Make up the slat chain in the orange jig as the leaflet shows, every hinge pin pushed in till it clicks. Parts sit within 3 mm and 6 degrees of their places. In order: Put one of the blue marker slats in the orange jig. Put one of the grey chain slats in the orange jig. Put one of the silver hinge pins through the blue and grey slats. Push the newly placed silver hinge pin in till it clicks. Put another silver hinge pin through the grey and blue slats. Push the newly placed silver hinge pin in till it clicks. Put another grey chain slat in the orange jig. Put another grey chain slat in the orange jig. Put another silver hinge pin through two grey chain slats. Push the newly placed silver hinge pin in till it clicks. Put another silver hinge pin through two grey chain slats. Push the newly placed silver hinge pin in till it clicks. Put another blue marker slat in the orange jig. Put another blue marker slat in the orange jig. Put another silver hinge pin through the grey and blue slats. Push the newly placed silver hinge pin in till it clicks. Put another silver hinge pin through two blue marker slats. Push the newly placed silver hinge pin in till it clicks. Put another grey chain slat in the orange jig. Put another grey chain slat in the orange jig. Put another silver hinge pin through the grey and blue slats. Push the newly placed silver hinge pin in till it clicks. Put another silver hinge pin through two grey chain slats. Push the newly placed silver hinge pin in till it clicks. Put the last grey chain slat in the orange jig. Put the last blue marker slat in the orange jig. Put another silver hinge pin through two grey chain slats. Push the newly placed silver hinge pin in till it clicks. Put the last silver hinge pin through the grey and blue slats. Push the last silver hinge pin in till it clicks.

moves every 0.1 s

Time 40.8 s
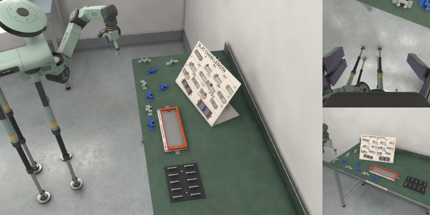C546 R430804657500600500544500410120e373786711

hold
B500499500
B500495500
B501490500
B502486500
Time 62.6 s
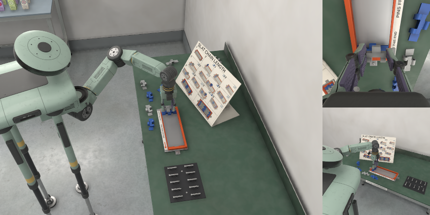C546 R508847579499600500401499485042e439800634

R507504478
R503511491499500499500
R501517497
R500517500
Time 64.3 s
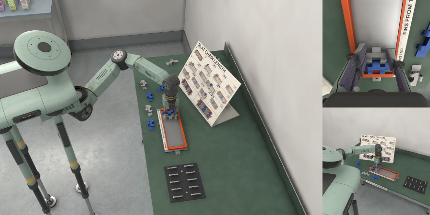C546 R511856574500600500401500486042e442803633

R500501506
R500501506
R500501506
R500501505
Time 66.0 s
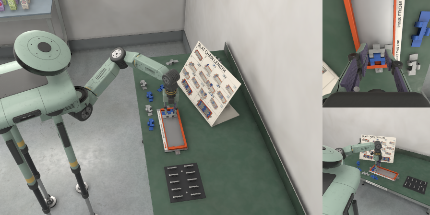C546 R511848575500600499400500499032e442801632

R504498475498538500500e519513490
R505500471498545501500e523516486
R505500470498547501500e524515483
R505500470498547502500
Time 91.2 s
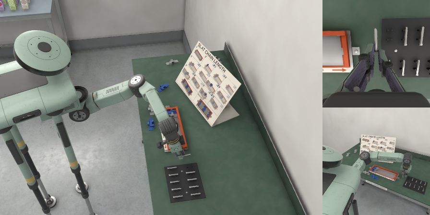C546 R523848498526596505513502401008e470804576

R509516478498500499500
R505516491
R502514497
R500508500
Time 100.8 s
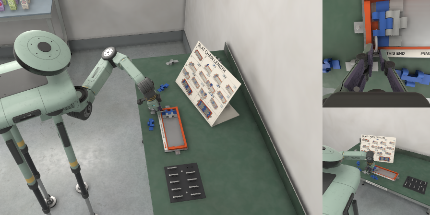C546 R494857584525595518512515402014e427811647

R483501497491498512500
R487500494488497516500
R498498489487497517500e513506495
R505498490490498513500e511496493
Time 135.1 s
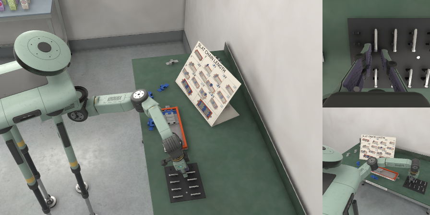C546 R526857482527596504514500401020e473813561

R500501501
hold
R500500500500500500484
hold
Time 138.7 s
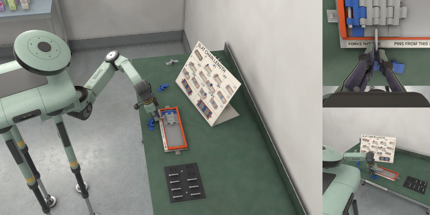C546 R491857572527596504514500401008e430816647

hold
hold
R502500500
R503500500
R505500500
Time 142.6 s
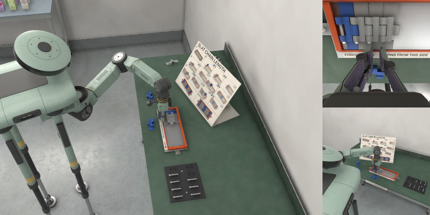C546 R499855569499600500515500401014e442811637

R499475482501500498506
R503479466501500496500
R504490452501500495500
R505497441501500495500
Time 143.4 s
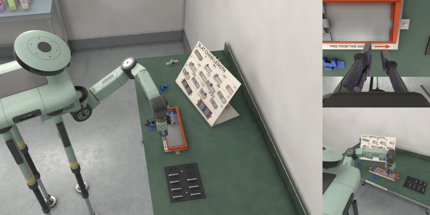C546 R502847527512599502515500401020e460800608

R505500433500500493500e526506444
R505501432501500493500e519501441
R505500432501500493500
R505503436500501494500
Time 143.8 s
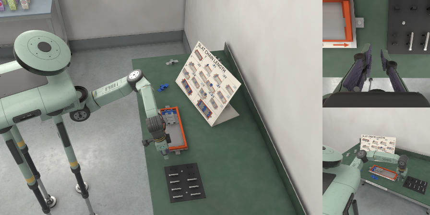C546 R504847502520598504515501401020e469801582

R505507445500501494500
R504514461500500496500
R503518475500500497500
R502517489
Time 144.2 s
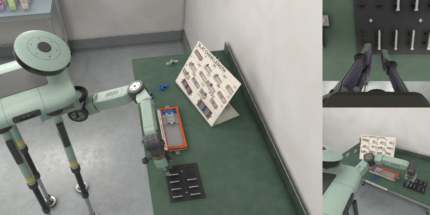C546 R505851481526596505514501401020e470803565

R501513497499500499500
R500507500
R500503501
hold
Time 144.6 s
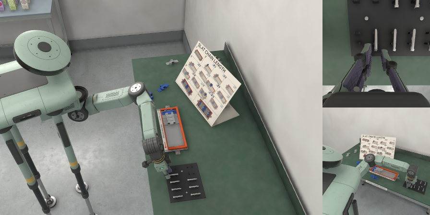C546 R505856479528596504514500401020e471804565

hold
R501504500
R501506500500500500497
R500505500
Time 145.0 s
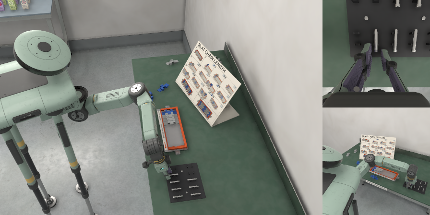C546 R506857479527596504514500401018e471805565

R500502500
hold
R500500500500500500483
hold
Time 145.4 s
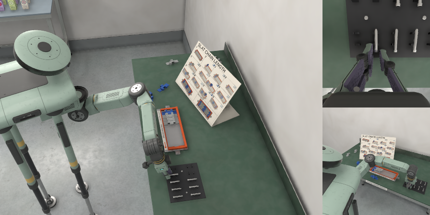C546 R505858479528596504514500401010e471805565

hold
hold
hold
hold
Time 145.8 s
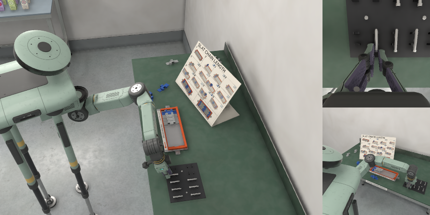C546 R505858479528596504514500401008e471805565

hold
hold
R500486500
R500473501
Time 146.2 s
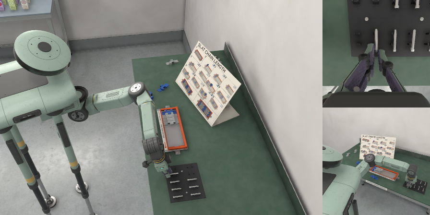C546 R506854479528596504514500401008e471804565

R498478508
R497493517
R496500533
R493500547
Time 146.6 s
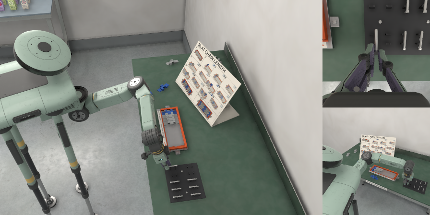C546 R504850489528596504514500401008e469801572

R490500557
R490501563
R490501565
R489500565
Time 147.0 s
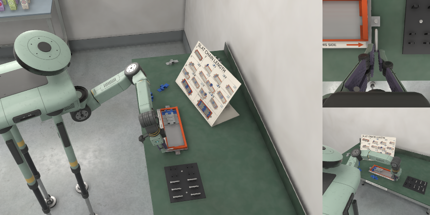C546 R500850512528596503514499401008e464800598

R489500566
R490500565
R490501565
R489501565e464515552
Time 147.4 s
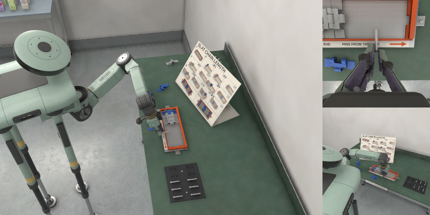C546 R495850544528596503514499401008e451802623

R490501561
R492502554
R494504540
R496507524
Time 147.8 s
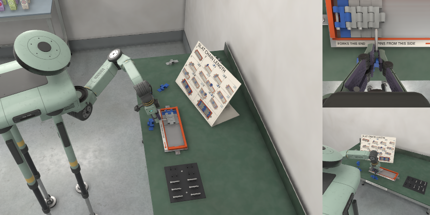C546 R492851564528596503514499401008e436809640

R499511511
R500514503
R500512500
R500509500
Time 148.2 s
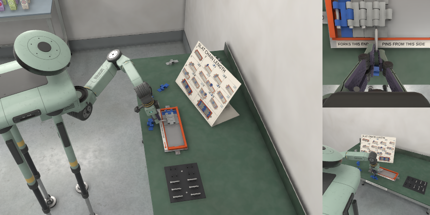C546 R492856565528596504514500401008e435811642

R500506500
hold
hold
hold
R501500500
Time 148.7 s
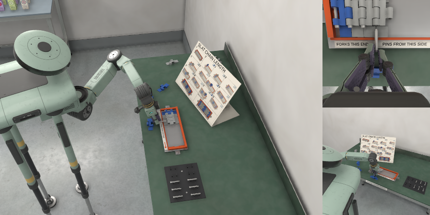C546 R492857565528596504514500401008e435812643

R503500500
R504500500
R505500501
R505500501
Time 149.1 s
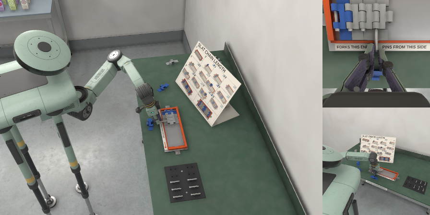C546 R494857566527596504514500401008e435812642

R505500501
R506500501
R506500501
R505500500
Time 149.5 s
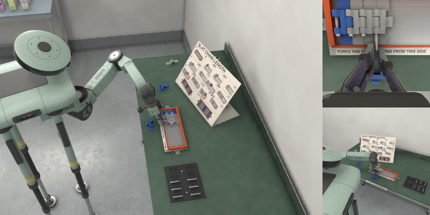C546 R496857566527596504514500401008e436813642

R505499500
R505499501
R505500502
R504500501
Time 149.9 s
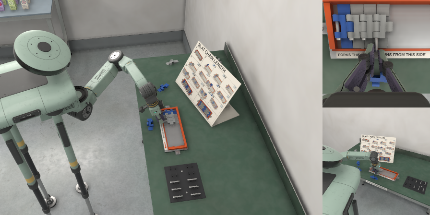C546 R498857566527596504514500401008e437813641

hold
hold
hold
R501500501500500500510
R501500501500500500506
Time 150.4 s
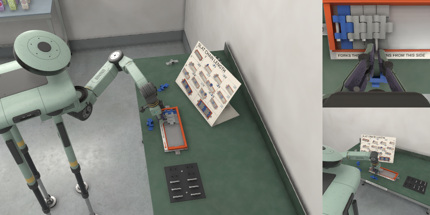C546 R498857566527596504514500401009e437813641

R501501500
hold
R495500499499500504500
R485500498498500511500
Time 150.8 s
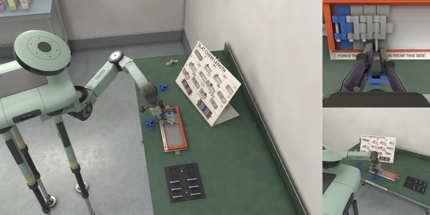C546 R498857566525597503514500401014e437813641

R484499494498500517500
R494498489498500519500
R504498489498500515500
R509499495499500507500
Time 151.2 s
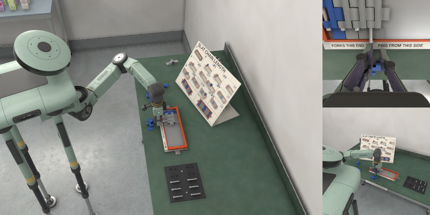C546 R495857563501600500514500401014e444813636

R512499501
R515500502
R516501503
R516501504
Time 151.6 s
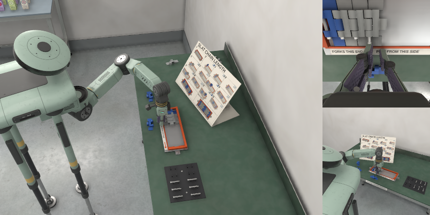C546 R499856563499600500514500401014e446813634

R512501503
hold
hold
hold
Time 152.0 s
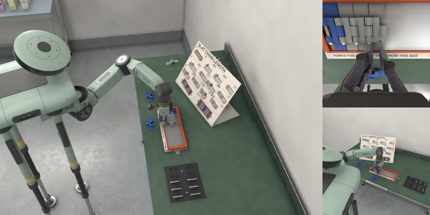C546 R501856563499600500514500401014e447813633

R500498501
R496493500500499499500
R495483502500495499500
R495475507500488499540
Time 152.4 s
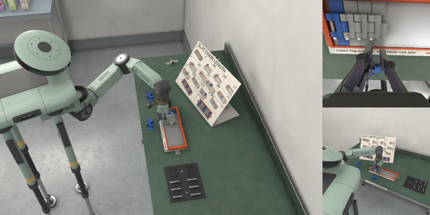C546 R500852564500600500520500402014e446811633

R494479514500477500540
R493490520500466500540
R492497525500458500536
R490499528500455500500
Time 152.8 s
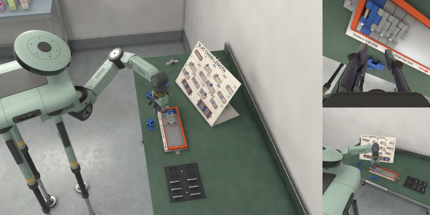C546 R496847573500600500566500425041e438805638

R490500528500454500500
R490500528500453500500
R490500529500452501500
R490500528500452501500e477498511
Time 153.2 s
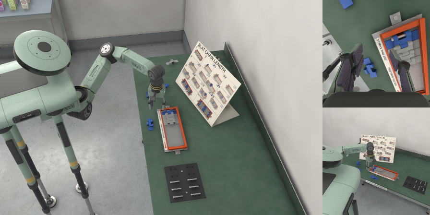C546 R493847584500600500597500477056e425800643

R491500528500453500500e478501511
R491500528500453500500e476498510
R490500528501453500500e478502510
R490500528501453500500e478501508
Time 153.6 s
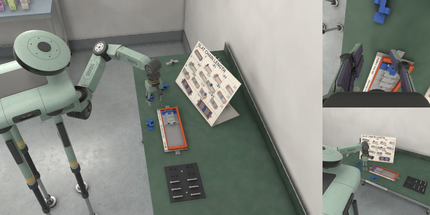C546 R488847597500600500585500552056e416801648

R490500529500453500500e476497506
R490500529500452501500e478502508
R490500527500453501500e479500506
R491501527500454500500e477496503
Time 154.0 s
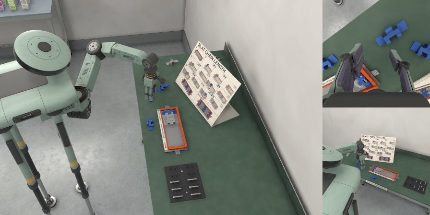C546 R484847610500600500531501595056e406801651

R491503526501457500500e481503505
R492506523500462500500e484506506
R494511517500472500500e487503504
R496514510500483500500
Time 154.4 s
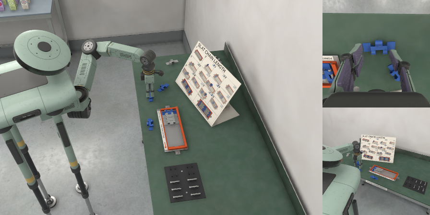C546 R481851618500600500482500598056e398802653

R498510504500492500500
hold
hold
hold
R500507501
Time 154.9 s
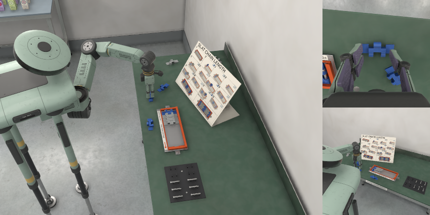C546 R480852619500600500478500597056e397802653

R499514502500502500495
R499515502
R499512501
R500506500
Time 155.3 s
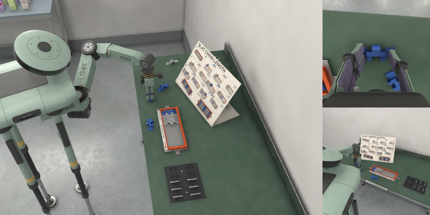C546 R480858619500600500479500598051e397805654

hold
R500500500
R500500500500500500485
hold
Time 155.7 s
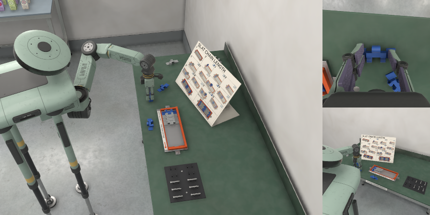C546 R480858619500600500479500598049e397805654

hold
hold
hold
hold
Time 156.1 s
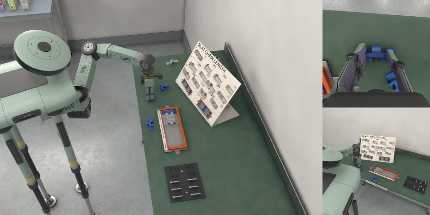C546 R480858619500600500479500598042e397805654

R500500500500500500492
hold
hold
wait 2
R500491500
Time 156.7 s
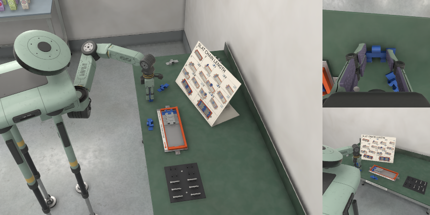C546 R480858619500600500479500598042e397805654

R500482500
R500476500
R500476499500499500500
R503482493501495500500
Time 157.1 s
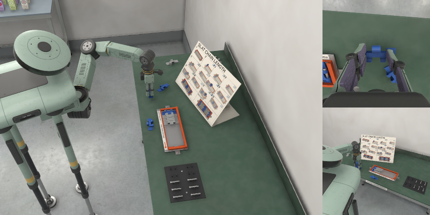C546 R480849619500600500479501598042e397801653

R508492485500490501500e513492494
R516498471500481500500e527500495
R522500458500472500500e540506494
R526500448500467500500e547501488
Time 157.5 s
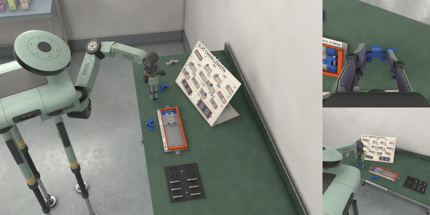C546 R486847608500600500453500588042e408800650

R529500444500463500500e552501482
R530499442500461499500e553501477
R530500441500460499500e553502473
R530500441500460499500e550499468
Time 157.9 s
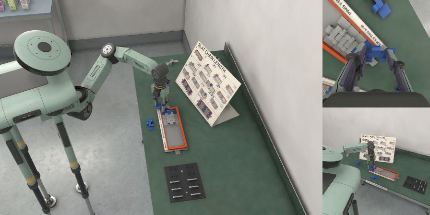C546 R499847583500600500414499550042e430800640

R529501442499461499500e547501465
R527501447499464499500e539498464
R524501453500468499500e532493464
R518501465500476499500
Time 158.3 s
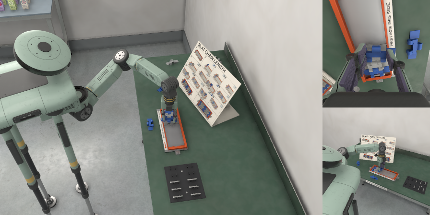C546 R510848560499600501400499499042e448798624

R511504479499485499500
R506511491
R502517498500498500500
R500516501
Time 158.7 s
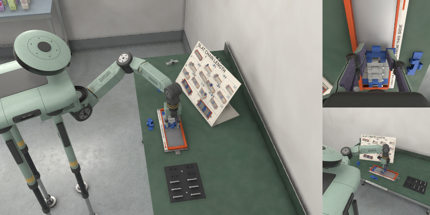C546 R513852554500600500401500486042e452799620

R500511501500500500500
R500506500
R500502500
hold
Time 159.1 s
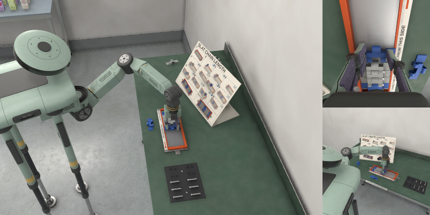C546 R513855554500600500401500486042e452800621

hold
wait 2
R502500501
R504501501
R503503501
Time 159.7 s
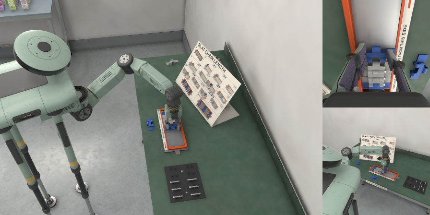C546 R514855555500600500401500486042e452800620

R501504501
R500503503
R500502505
R500501506
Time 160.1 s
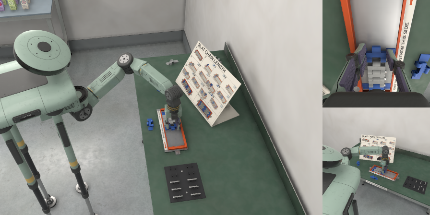C546 R514856556500600500401500486042e452801621

R500501507
R500501507
R500501506
hold
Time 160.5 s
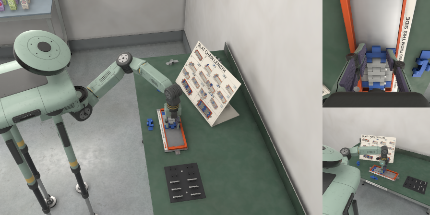C546 R514856558500600500401500486042e451801623

hold
hold
R500500500500500500500
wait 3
R500500500500500500510
R500500500500500500508
